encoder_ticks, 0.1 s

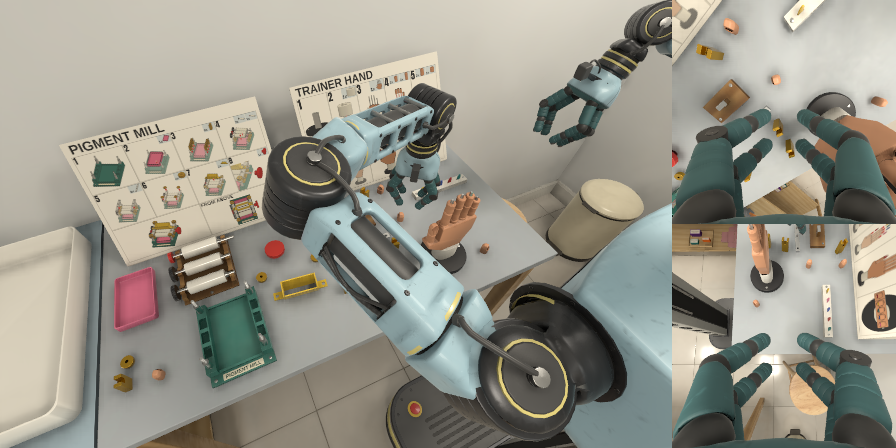R joints 90 80 -72 115 -59 87 -140, 403 -242 237, 1 50 -87, 100 -2 0, 26, tips 18 -21 131, 19 21 131, -19 21 131, -19 -21 131. L joints 108 27 -106 100 -76 79 -62, 452 59 137, 1 -1 -100, -67 -74 0, 25, tips 19 21 131, 19 -21 131, -19 -21 131, -19 21 131. Torso joints 668. Base. Camera 60 401 676, 57 -23 -79, -41 -91 -3
3067,2954,1226,3354,1372,3034,454,26,18,-21,131,19,21,131,-19,21,131,-19,-21,131,3274,2351,839,3185,1184,2943,1340,25,19,21,131,19,-21,131,-19,-21,131,-19,21,131,668,0,0,2048

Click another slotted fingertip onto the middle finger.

3067,2954,1226,3354,1373,3034,454,26,18,-21,131,19,21,131,-19,21,131,-19,-21,131,3206,2303,794,3108,1140,2886,1428,26,19,21,131,19,-21,131,-19,-21,131,-19,21,131,667,0,0,2048
